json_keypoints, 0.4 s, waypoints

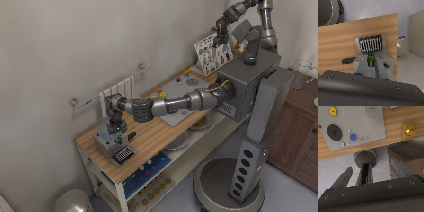R 372 -201 1177, 0 0 -100, 0 -100 0, 110. L 462 628 912, 0 0 -100, 37 93 0, 23. Base. Camera -489 1159 2094, 55 -50 -66, -70 -72 -4
{"right": {"points": [372.2, -200.7, 1296.6, 372.2, -135.7, 1176.6, 372.2, -265.7, 1176.6]}, "left": {"points": [462.3, 628.8, 1031.7, 470.1, 648.2, 911.7, 454.3, 608.6, 911.8]}, "base": [0.0, 0.0, 0.000]}

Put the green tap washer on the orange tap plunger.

{"right": {"points": [372.4, -200.8, 1296.5, 372.3, -135.7, 1176.5, 372.4, -265.7, 1176.5]}, "left": {"points": [462.5, 628.8, 1030.9, 472.1, 652.8, 910.9, 452.6, 603.9, 911.0]}}
